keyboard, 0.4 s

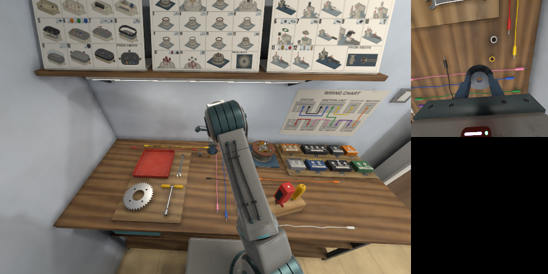R 42 642 619, 0 100 0, 6 0 100, 40. Base. Head 2 41. Camera 761, 0 66 75, 100 0 0

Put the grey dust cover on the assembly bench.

> a71 f51 s18 e8 x40
